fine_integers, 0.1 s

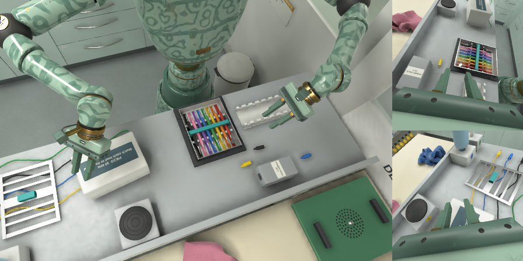R 468 -504 1024, 48 -50 -72, -74 -67 -3, 30. L 509 72 1033, 1 -71 -71, -100 -1 0, 35. Base. Camera 769 -328 1760, -38 21 -90, 37 93 6
46765,-50366,102450,24439,-10996,10045,2966,50856,7240,103277,17656,-17602,7349,3457,0,0,0

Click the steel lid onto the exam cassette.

46076,-54062,101228,23256,-12708,9357,2966,53643,11555,104789,17735,-17527,7377,3707,10,11,0
